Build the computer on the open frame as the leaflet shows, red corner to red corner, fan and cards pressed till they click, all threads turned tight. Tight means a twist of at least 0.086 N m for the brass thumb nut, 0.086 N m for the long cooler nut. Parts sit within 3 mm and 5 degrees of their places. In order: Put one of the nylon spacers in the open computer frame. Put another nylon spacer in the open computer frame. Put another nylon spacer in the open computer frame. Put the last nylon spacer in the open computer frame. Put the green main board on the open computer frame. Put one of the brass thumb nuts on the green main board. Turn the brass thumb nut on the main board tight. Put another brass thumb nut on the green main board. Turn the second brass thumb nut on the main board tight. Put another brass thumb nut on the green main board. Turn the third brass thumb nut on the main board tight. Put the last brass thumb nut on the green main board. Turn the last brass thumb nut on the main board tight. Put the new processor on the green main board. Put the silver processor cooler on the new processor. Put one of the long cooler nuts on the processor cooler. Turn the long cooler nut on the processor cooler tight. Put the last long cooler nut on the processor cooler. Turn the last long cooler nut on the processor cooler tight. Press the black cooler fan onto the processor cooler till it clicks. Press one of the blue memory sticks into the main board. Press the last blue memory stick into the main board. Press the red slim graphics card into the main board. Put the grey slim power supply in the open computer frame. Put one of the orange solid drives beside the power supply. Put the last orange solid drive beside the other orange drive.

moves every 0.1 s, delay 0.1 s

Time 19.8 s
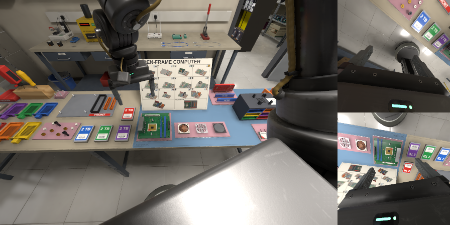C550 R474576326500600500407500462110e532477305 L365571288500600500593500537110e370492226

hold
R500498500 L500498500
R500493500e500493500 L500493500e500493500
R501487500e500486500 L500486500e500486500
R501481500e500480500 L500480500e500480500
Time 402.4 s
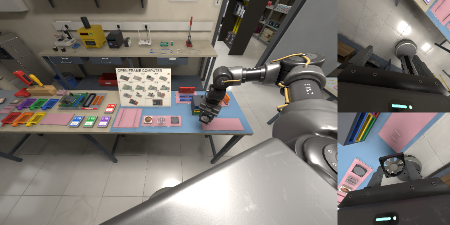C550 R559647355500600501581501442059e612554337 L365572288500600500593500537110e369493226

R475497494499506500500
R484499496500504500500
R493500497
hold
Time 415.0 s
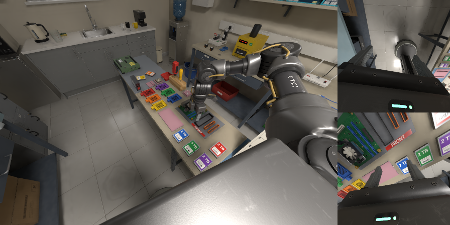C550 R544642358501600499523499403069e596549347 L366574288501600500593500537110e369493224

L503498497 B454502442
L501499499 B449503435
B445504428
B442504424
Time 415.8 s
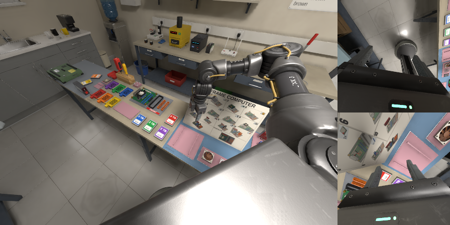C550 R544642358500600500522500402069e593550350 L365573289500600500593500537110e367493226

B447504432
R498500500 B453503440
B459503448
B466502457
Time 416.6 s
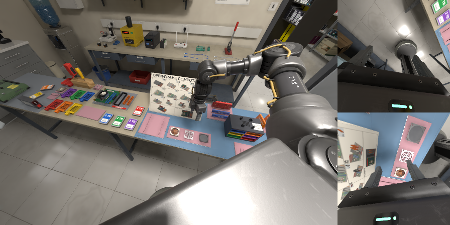C549 R544642358500600501522501402069e597550346 L365573289500600500593500537110e368493227

hold
L499501501
hold
hold
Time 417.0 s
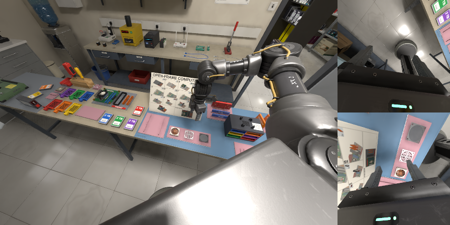C550 R544642358500600500522500402069e598550344 L365573288500600500593500537110e369493226

hold
hold
hold
hold
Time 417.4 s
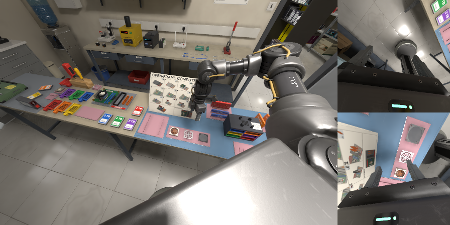C550 R544642358500600500522500402069e598550345 L365573288500600500593500537110e369493226

hold
R506501502500501500500 Le503503500 B500500500
R513503504500503500460
R524506509500506500460
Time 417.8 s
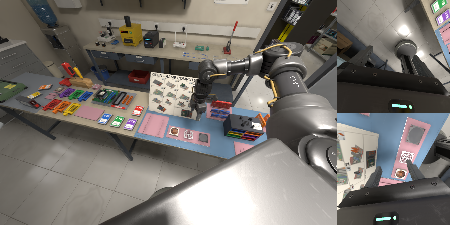C550 R546641359500600500521500402069e599549344 L365572288500600500593500537110e369492226

R535509514500508500460
R544512516500510500460
R549513518500511500500
R551514519500512500500
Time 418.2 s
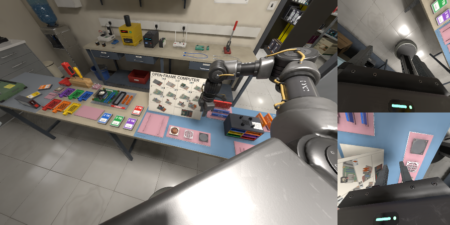C550 R561645365500600500508500400024e609551339 L365571288500600500593500537110e370492226

R551514519500512500500e523504486
R550514520500512500500
R549515520501512500500
R546518517501511499500
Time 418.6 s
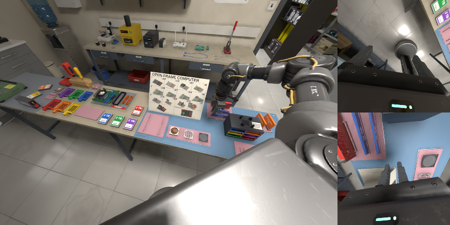C550 R583651373499600500490499400020e618554333 L365572288500600500593500537110e370493226

R542520516500510499500
R534521513500508500500
R526520510501506500500
R516516506501504499500
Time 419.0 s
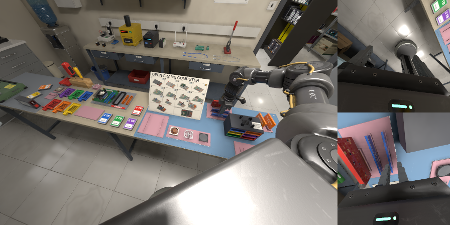C550 R599660379500600500477499403020e620559331 L365572288500600500593500537110e369493226

R508510503500502500500
R503504502500501500500
hold
hold
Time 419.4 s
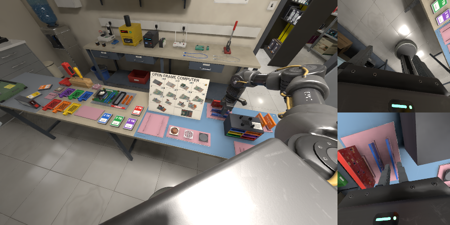C550 R603664380500600500474500403020e620561331 L365572288500600500593500537110e370493226

hold
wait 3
R499502500
R498504501
R496508502
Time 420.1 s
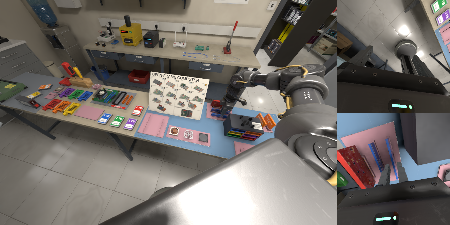C550 R603664380500600500474500403020e620562331 L365572288500600500593500537110e370493226

R495512502
R495514502
R497514501500499500500
R498510501e495504503
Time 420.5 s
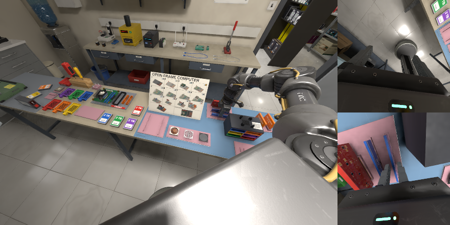C550 R601669381500600500474500403020e617564333 L365572288500600500593500537110e370493226

R500506500e497499501
R500502500
hold
hold
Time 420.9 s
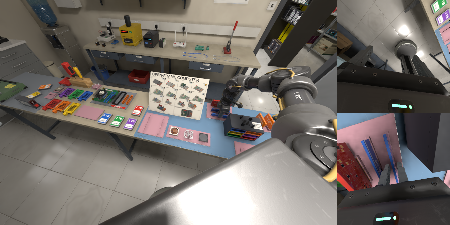C550 R601672381500600500475500403020e615565334 L365571288500600500593500537110e370492226

R500500500500500500480
hold
hold
hold
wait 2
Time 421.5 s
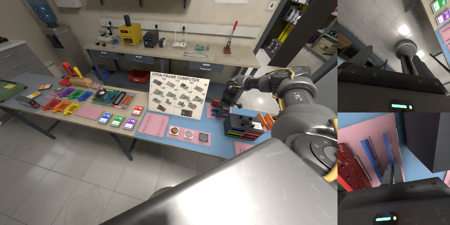C550 R601672381500600500475500403005e615565334 L365571288500600500593500537110e370492226

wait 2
R500478500
R499456500
R498447499
R496450498500499500500
